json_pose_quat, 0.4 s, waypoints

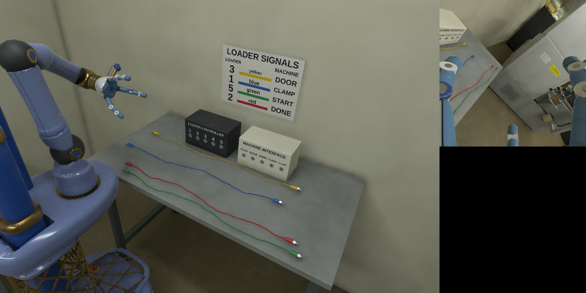R 299 -91 409, 14 -98 -14, -94 -17 31, 142, tips 0 -82 147, 71 41 147, -71 41 147. Base. Camera -392 -905 874, 71 43 -55, 53 -84 3
{"arm": {"position": [0.299, -0.091, 0.409], "rotation": [0.503, 0.640, -0.400, 0.421], "gripper": 0.142, "thumb": [0.000, -0.082, 0.147], "index": [0.071, 0.041, 0.147], "middle": [-0.071, 0.041, 0.147]}, "base": [0.000, 0.000, 0.000]}

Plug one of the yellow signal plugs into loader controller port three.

{"arm": {"position": [0.299, -0.092, 0.312]}}
